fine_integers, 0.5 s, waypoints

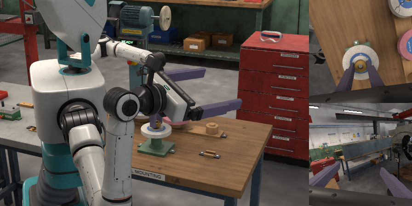R 353 -433 504, 95 29 -7, 26 -92 -28, 128. L 401 238 121, 0 0 -100, 75 66 0, 37. Base. Camera -67 -1345 864, 26 89 -37, 96 -28 -1
35332,-43307,50441,-20505,-112,-18334,12800,40094,23836,12064,-12881,-28606,-2,3693,0,0,0

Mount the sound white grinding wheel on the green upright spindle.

35360,-43288,50441,-20508,-113,-18332,12800,40151,23847,12092,-12784,-28646,-5,5193,-2,2,-4
